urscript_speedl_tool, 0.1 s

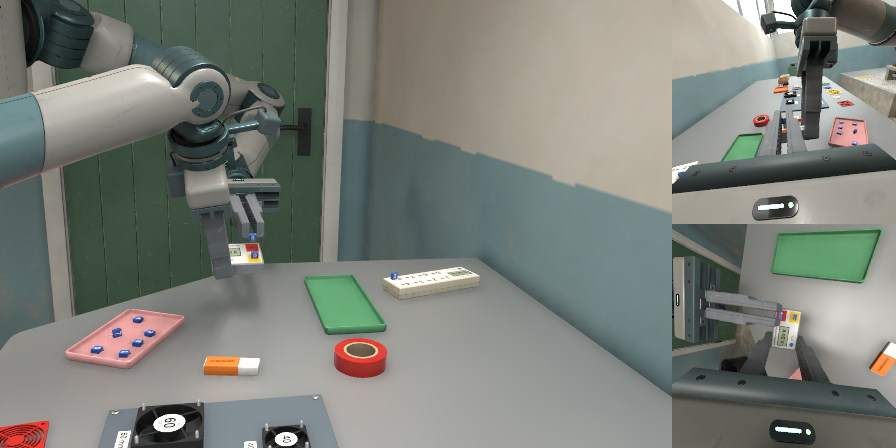R -150 248 755, 4 89 45, 26 42 -87, 44. L -111 212 779, 28 11 -95, -96 -1 -29, 9. Camera 332, 1 25 97, 100 -4 0

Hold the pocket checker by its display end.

speedl(in_tool([0.000, 0.000, 0.000, 0.00, 0.00, 0.00]), a=5) # right
rq_move(187) # right
speedl(in_tool([-0.011, 0.009, -0.005, 0.09, 0.06, 0.04]), a=5) # left
rq_move(254) # left
